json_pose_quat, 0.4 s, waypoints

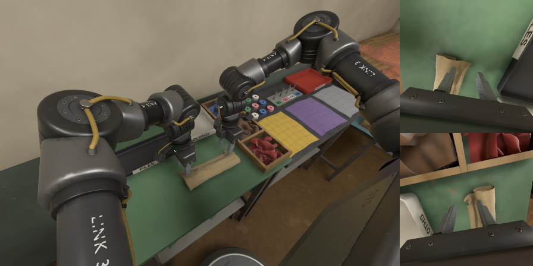R 481 -203 42, -9 0 -100, -100 4 9, 45. L 502 -12 41, -9 -1 -100, 100 -5 -9, 45. Base. Camera 198 175 615, 52 -43 -74, -60 -80 5
{"right": {"position": [0.481, -0.203, 0.042], "rotation": [0.032, 0.693, -0.720, -0.029], "gripper": 0.045}, "left": {"position": [0.502, -0.012, 0.041], "rotation": [0.027, -0.723, -0.689, 0.034], "gripper": 0.045}, "base": [0.000, 0.000, 0.000]}

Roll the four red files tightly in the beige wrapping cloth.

{"right": {"position": [0.435, -0.201, 0.060], "rotation": [0.002, 0.682, -0.732, -0.002], "gripper": 0.066}, "left": {"position": [0.453, -0.017, 0.057], "rotation": [0.000, -0.729, -0.685, 0.004], "gripper": 0.066}}
